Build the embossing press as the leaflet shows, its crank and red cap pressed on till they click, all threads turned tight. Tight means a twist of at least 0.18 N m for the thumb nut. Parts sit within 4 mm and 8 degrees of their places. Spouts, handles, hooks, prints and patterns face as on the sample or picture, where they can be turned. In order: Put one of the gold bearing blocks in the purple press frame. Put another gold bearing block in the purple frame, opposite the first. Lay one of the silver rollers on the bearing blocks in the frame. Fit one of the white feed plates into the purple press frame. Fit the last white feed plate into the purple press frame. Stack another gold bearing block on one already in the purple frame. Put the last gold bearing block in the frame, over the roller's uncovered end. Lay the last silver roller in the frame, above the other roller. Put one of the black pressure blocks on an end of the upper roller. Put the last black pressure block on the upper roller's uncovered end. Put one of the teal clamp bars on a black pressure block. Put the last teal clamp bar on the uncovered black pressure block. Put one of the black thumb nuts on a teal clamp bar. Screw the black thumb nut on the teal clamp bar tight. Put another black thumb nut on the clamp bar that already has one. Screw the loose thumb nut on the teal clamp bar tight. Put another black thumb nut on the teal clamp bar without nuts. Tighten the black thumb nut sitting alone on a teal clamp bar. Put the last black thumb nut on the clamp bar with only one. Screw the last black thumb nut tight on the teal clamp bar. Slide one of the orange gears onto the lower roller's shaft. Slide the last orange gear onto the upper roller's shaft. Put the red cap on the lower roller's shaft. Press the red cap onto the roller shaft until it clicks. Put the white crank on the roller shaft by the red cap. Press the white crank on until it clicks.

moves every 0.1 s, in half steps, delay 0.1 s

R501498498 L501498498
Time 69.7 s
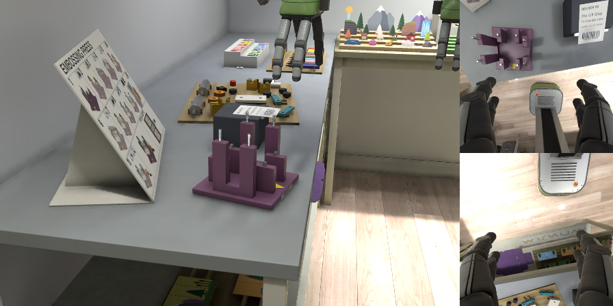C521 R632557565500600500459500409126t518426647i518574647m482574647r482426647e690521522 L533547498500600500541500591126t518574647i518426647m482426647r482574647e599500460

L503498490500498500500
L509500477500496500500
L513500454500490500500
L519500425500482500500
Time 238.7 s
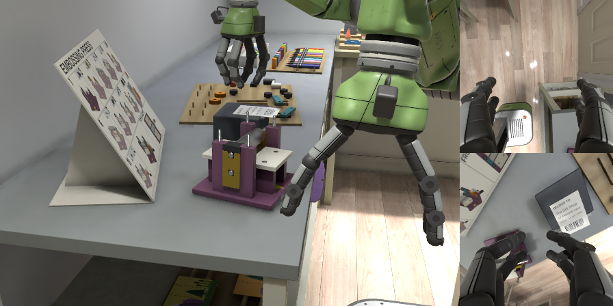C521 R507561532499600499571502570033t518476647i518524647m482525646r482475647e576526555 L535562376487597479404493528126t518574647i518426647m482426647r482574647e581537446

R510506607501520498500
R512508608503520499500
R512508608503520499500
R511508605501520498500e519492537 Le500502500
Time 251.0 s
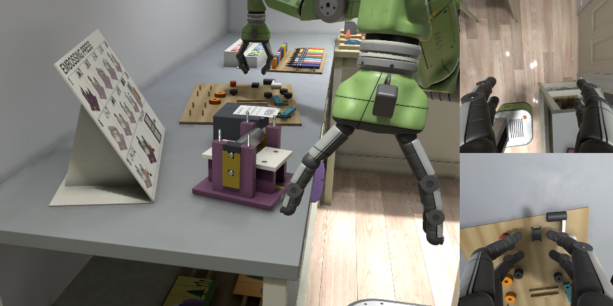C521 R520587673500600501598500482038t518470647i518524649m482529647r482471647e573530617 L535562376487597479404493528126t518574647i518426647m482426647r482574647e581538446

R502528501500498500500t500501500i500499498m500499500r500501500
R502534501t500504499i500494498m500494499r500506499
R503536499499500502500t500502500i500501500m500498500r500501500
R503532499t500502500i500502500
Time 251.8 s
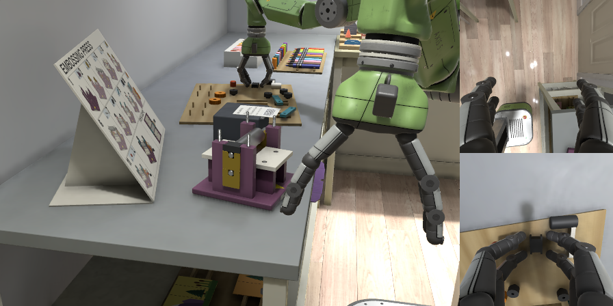C521 R520598673500600500598500482032t518476646i518524647m482524646r482476647e573534618 L535562376487597479404493528126t518574647i518426647m482426647r482574647e581538446

hold
Rt500507500i500496500m500496500r500504500
hold
Rt500506500i500496500m500496500r500504500
Ri500495500m500496500r500505500
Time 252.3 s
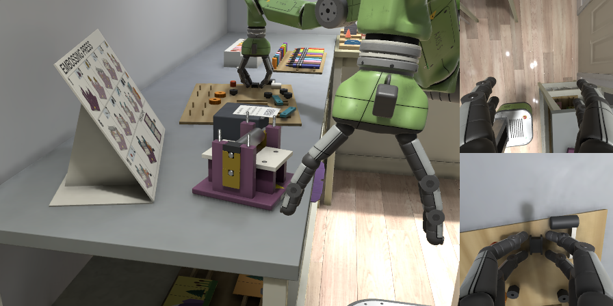C521 R520598673500600500598500482023t518482646i518521647m482521646r482479647e573534618 L535562376487597479404493528126t518574647i518426647m482426647r482574647e581538446

Ri500495500m500496500
hold
Rt500501500i500496500r500502500
Rt500502500i500495499m500497500r500503500
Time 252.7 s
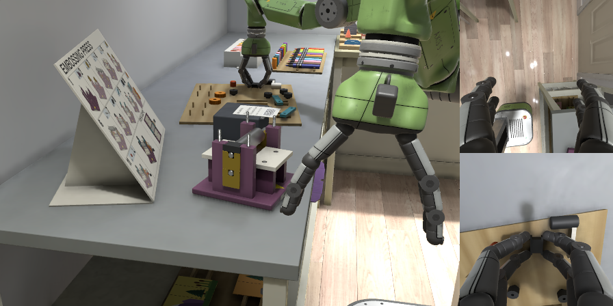C521 R520598673500600500598500482019t518483647i518518647m482518647r482482647e573534618 L535562376487597479404493528126t518574647i518426647m482426647r482574647e581538446

Rt500503500i500494499m500496500r500505499
Ri500493498m500495500r500506499
Rt500504499m500495499r500507498
Rt500505498i500494498m500494498
hold
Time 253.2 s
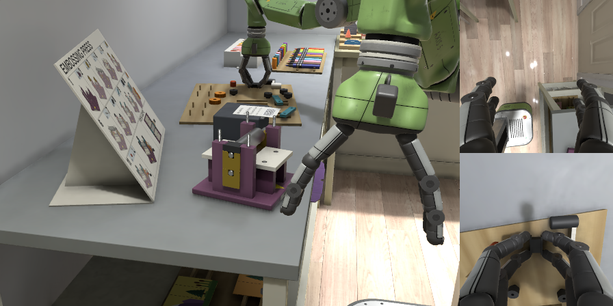C521 R520598673500600500598500482017t518484647i518517647m482516647r482483647e573534618 L535562376487597479404493528126t518574647i518426647m482426647r482574647e581538446

hold
hold
R503500499
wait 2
R502486501
R501470498
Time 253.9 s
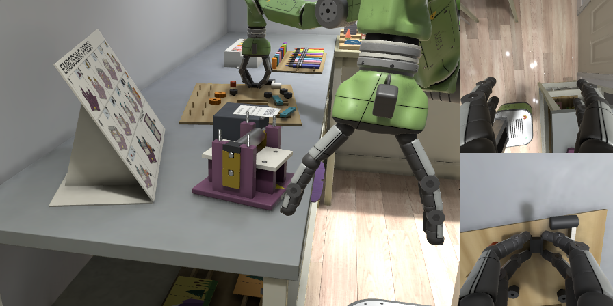C521 R520597674500600500598500482017t518484647i518517647m482516647r482483647e574534618 L535562376487597479404493528126t518574647i518426647m482426647r482574647e581538446

R501446491500498500500
R502432478500494500500
R500432453500490500500
R499440427500486500500
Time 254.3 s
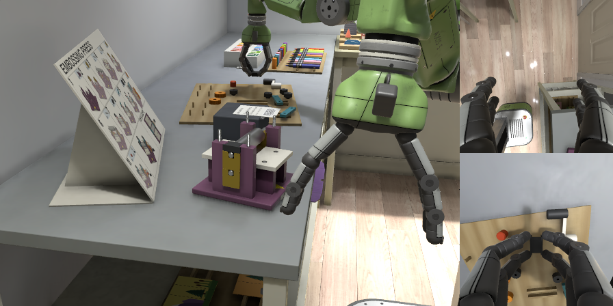C521 R520585668500600500599500486017t518484647i518517647m482516647r482483647e575532614 L535562377487597479404493528126t518574647i518426647m482426647r482574647e581538446

R499444413498482499500
R498448406498480499500
R497450405498480499500
R498454403498480499500
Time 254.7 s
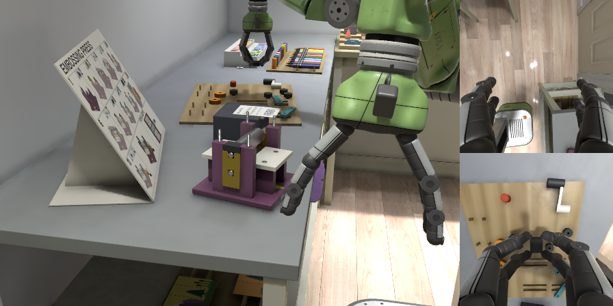C521 R519573649499600501600501500017t518484647i518517647m482516647r482483647e578532602 L535562376487597479404493528126t518574647i518426647m482426647r482574647e581538446

R499462401498478499500
R499472397498478499500
R499482394497476498500
R499488394497476498500
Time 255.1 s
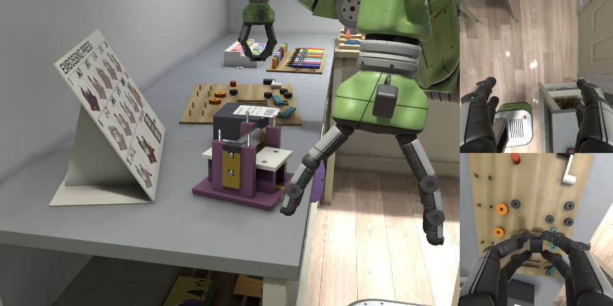C521 R519567624499600500598500519017t518484647i518517647m482516647r482483647e583530590 L535562376487597479404493528126t518574647i518426647m482426647r482574647e581538446

R497492393498476499500
R495492392498478499500
R491492392498478499500
R483492392498476499500
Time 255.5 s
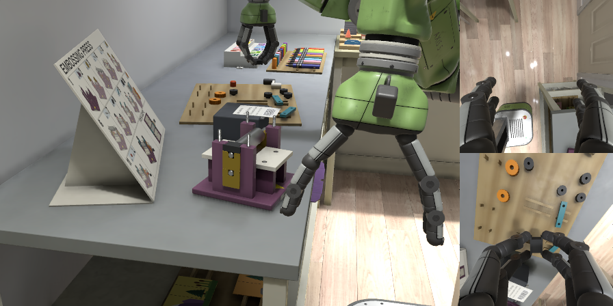C521 R517565600500600501593500536017t518484647i518517647m482516647r482483647e587529580 L535562376487597479404493528126t518574647i518426647m482426647r482574647e581538446

R480492394498476499500
R479492396498478499500
R483492396498478499500
R491492394497478501500
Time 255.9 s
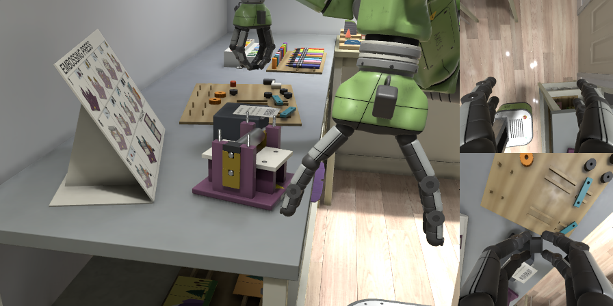C521 R513564580501600501587499549017t518484647i518517647m482516647r482483647e585527573 L535562376487597479404493528126t518574647i518426647m482426647r482574647e581538446

R496490395499476502500
R497490396499476502500
R497490396497478501500
R499492397498478499500
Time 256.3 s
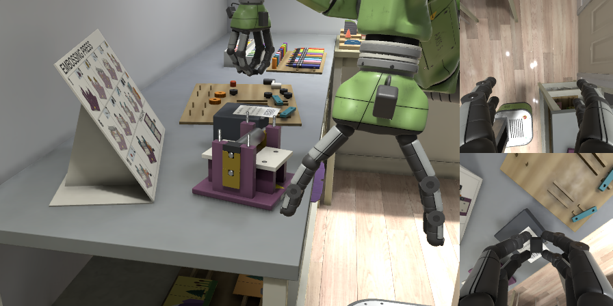C521 R512562553500600501576500565017t518484647i518517647m482516647r482483647e584526565 L535562376487597479404493528126t518574647i518426647m482426647r482574647e581538446

R499492397498478499500
R500492395497478501500
R506494394497478501500
R512496395499476502500
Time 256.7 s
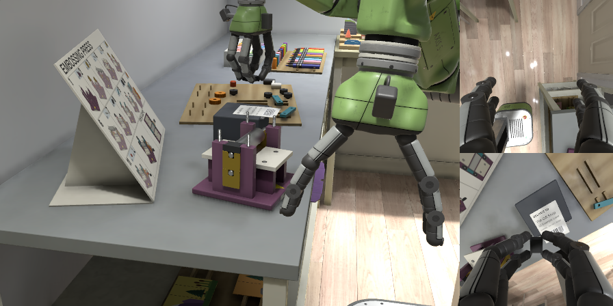C521 R512561533501600500565499576017t518484647i518517647m482516647r482483647e580524556 L535562376487597479404493528126t518574647i518426647m482426647r482574647e581538446

R518500396499476502500
R521506396497478501500e493496454
R515508397498478499500e490484454 Le500500500
R507510404497480501500
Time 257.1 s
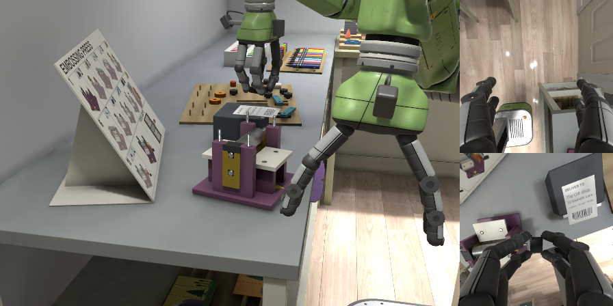C521 R515562507501600501549499587017t518484647i518517647m482516647r482483647e578522546 L535562376487597479404493528126t518574647i518426647m482426647r482574647e581538446

R502516419497484501500
R499524443499488502500
R500532472499494502500
R502536492497498501500
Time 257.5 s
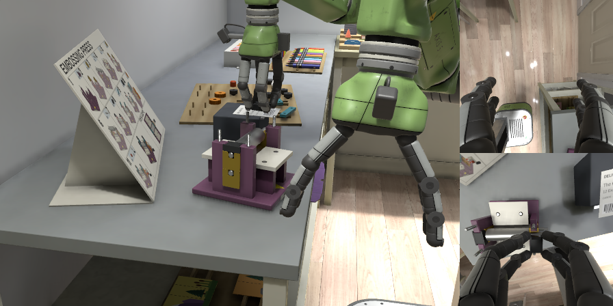C521 R515567496501600501542499591017t518484647i518517647m482516647r482483647e576524539 L535562376487597479404493528126t518574647i518426647m482426647r482574647e581538446

R502528504
R501518505
hold
R502500501
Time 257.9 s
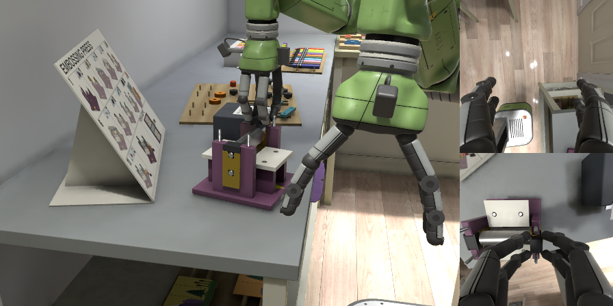C521 R515572496501600500542500591017t518484647i518517647m482516647r482483647e576528539 L535562376487597479404493528126t518574647i518426647m482426647r482574647e581538446

hold
hold
hold
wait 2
R502498504
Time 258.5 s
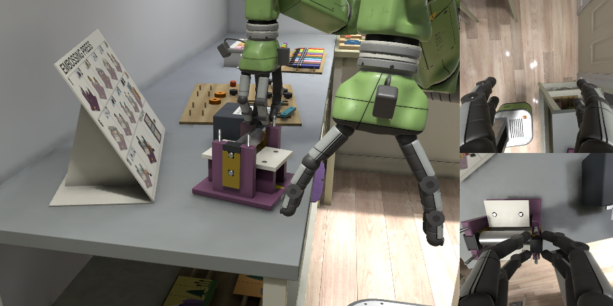C521 R515572496501600500542500591017t518484647i518517647m482516647r482483647e576528539 L535562376487597479404493528126t518574647i518426647m482426647r482574647e581538446

hold
hold
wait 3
R503498499501498503500
hold
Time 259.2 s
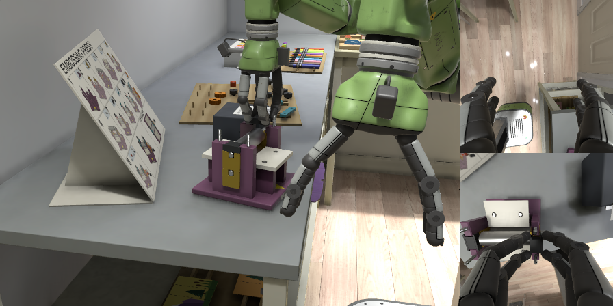C521 R515572496500600500542500591017t518484647i518517647m482516647r482483647e576528539 L535562376487597479404493528126t518574647i518426647m482426647r482574647e581538446

R502502501
R502506501
R502512501
R503514502
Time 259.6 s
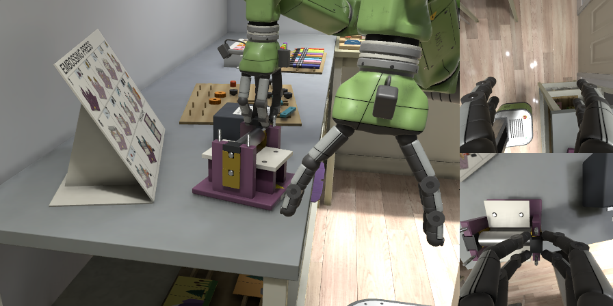C521 R515574496500600500541500591017t518484647i518517647m482516647r482483647e577529539 L535562376487597479404493528126t518574647i518426647m482426647r482574647e581538446

R503512502
R502508501
hold
hold
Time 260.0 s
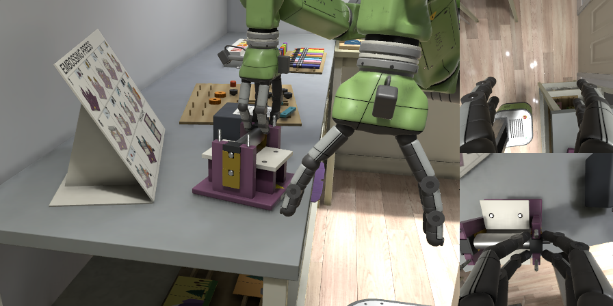C521 R515576496499600500541500591017t518484647i518517647m482516647r482483647e577530539 L535562376487597479404493528126t518574647i518426647m482426647r482574647e581538446

hold
Rt500500499i500499500m500500499r500501500
Rt500499500i500499500m500499500r500501500
Ri500501500m500501500r500499500
Rt500499500i500502500m500501500r500498500
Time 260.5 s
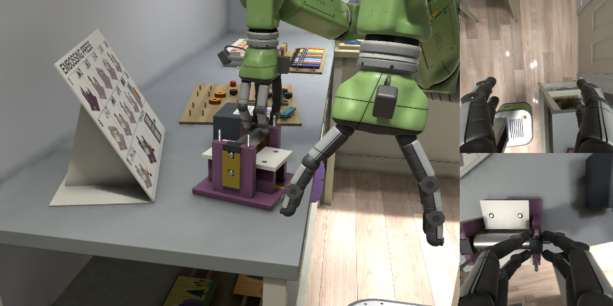C521 R515576496499600500541500591019t518482647i518518648m482518647r482482648e577530539 L535562376487597479404493528126t518574647i518426647m482426647r482574647e581538446

Rt500498500i500502500m500502500r500497500
Rt500497500i500503500m500503500r500497500
Rt500496500i500504500m500505500r500496500
Ri500503499m500503499r500497499
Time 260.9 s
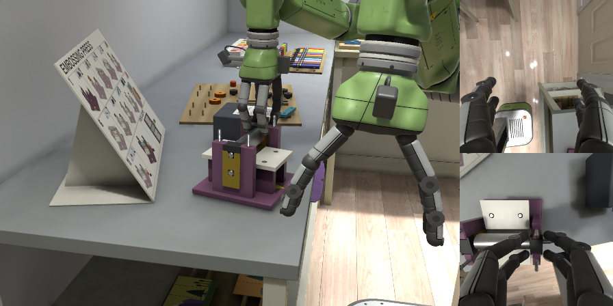C521 R515576496499600500541500591027t518479647i518521648m482522647r482478648e577530539 L535562376487597479404493528126t518574647i518426647m482426647r482574647e581538446

Rr500499499
hold
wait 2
R503482502
R502466504
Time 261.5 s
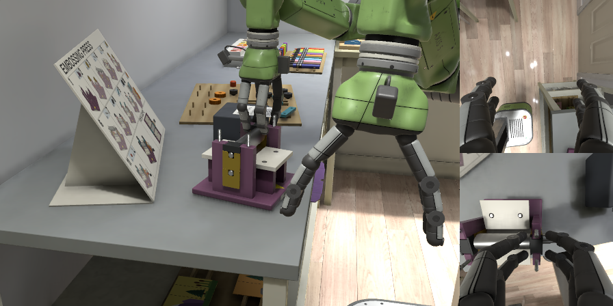C521 R515574496500600500541500591029t518478647i518522647m482522646r482478647e577530539 L535562376487597479404493528126t518574647i518426647m482426647r482574647e581538446

R504450512500506500500
R509442524500512500500
R514454546500520500500
R519472565500530500500
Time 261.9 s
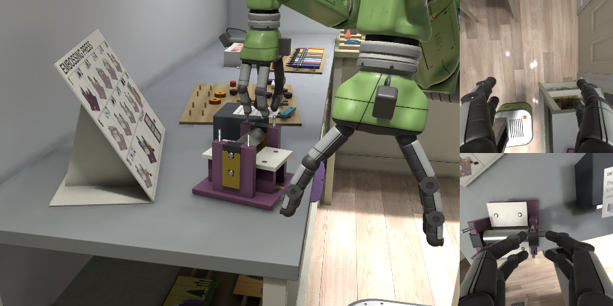C521 R516564501499600500549500587029t518478647i518523647m482522646r482478647e578524542 L535562376487597479404493528126t518574647i518426647m482426647r482574647e581538446

R522486576500536500500
R522494579499536502500
R522500579497536505500
R524506577495536509500
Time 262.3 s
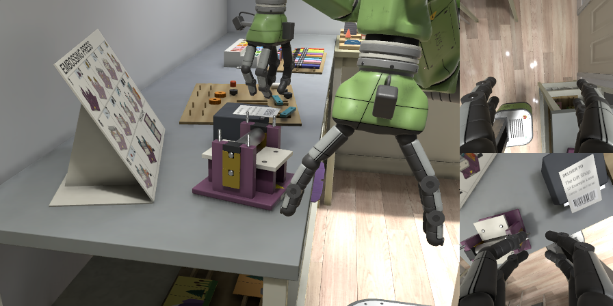C521 R521562518497600498570504571029t518478647i518523647m482522646r482478647e586527552 L535562376487597479404493528126t518574647i518426647m482426647r482574647e581538446

R524510577494536513500
R522512576494536513500
R524514577495536509500e547542535
R522514579494536506500
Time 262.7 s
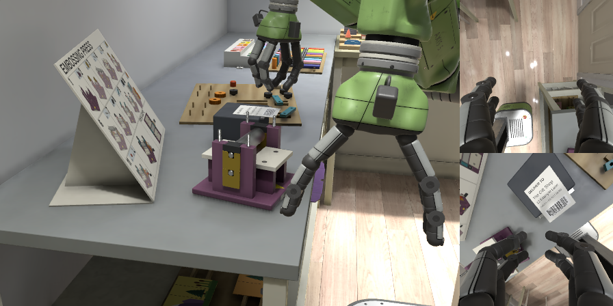C521 R524564532488599495584513552029t518478647i518523647m482522646r482478647e598537561 L535562376487597479404493528126t518574647i518426647m482426647r482574647e581538446

R521512581496536502500
R521512581500538500500
R524518580501538498500
R524522580498538499500
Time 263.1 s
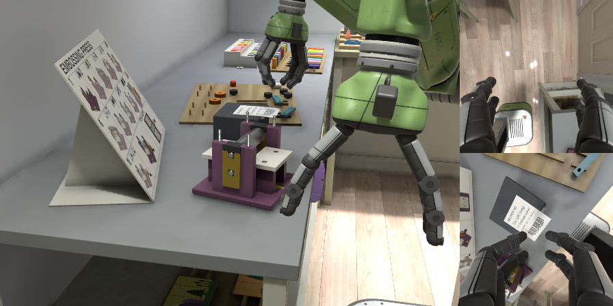C521 R528567549484599497595516526029t518478647i518523647m482522646r482478647e606542567 L535562376487597479404493528126t518574647i518426647m482426647r482574647e581538446

R523528582498538499500
R523532582498538499500
R521534581499538497500e528512508
R522536579499538495500
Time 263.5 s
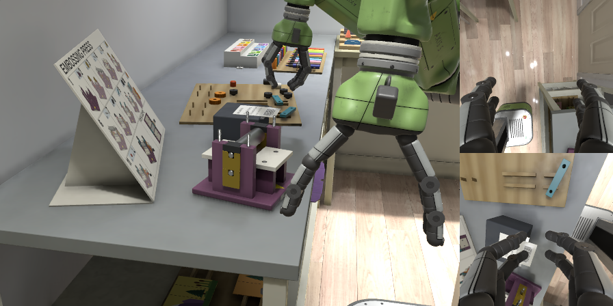C521 R533573567484599499599515498029t518478647i518523647m482522646r482478647e612546569 L535562376487597479404493528126t518574647i518426647m482426647r482574647e581538446

R522536576499536490500
R520540575498534487500
R518538571498532485500
R516536566499530486500
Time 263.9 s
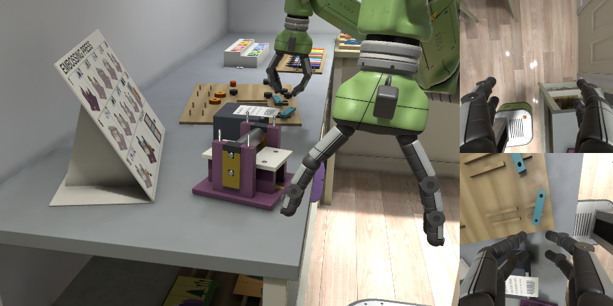C521 R537582583492600500595507471029t518478647i518523647m482522646r482478647e612547571 L535562376487597479404493528126t518574647i518426647m482426647r482574647e581538446

R513526548501522491500
R509516528501514494500
R506506513
R504500505500502500500
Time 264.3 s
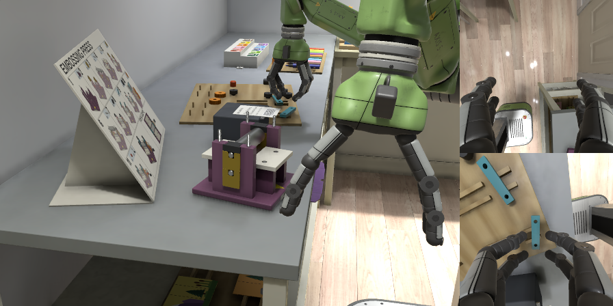C521 R539587592500600500590500457029t518478647i518523647m482522646r482478647e610548572 L535562376487597479404493528126t518574647i518426647m482426647r482574647e581538446

R502500501
hold
R502500501
R502504504500498500500e503496499
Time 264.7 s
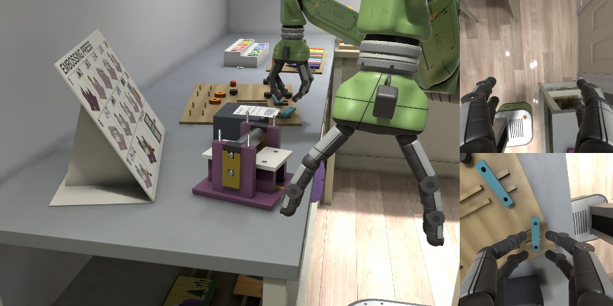C521 R539587592499600500590501457029t518478647i518523647m482522646r482478647e610548572 L535562376487597479404493528126t518574647i518426647m482426647r482574647e581538446

R503514507500496500500
R504526509500494500500
R504534509500492500500
R503534507
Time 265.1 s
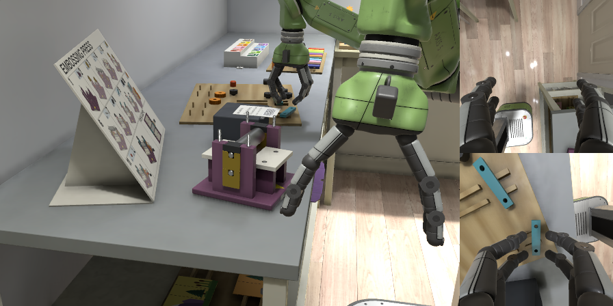C521 R540591594500600500592500460029t518478647i518523647m482522646r482478647e611550572 L535562376487597479404493528126t518574647i518426647m482426647r482574647e581538446

R502530504
R502520501
R502512501
R502506501
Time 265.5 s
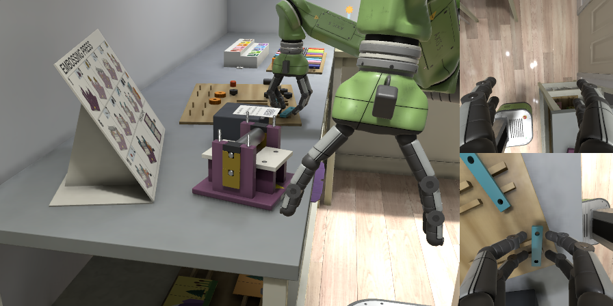C521 R540597594500600500592500461029t518478647i518523647m482522646r482478647e611552572 L535562376487597479404493528126t518574647i518426647m482426647r482574647e581538446

hold
hold
Rt500508500i500495501m500495501r500505501
hold
Ri500495500m500495500r500505500
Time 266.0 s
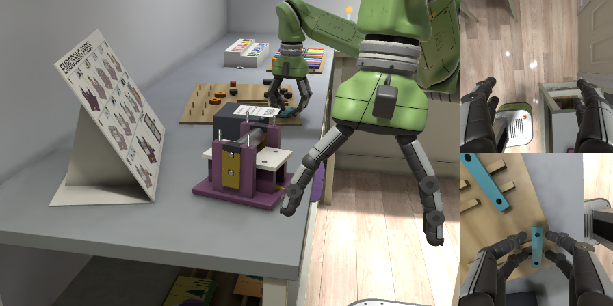C521 R540597594500600500592500461020t518483647i518520648m482519647r482481647e611553572 L535562376487597479404493528126t518574647i518426647m482426647r482574647e581538446

Ri500495499m500495499r500505499
Rm500494499
Ri500494499m500493499
Rt500501499i500492498m500493499
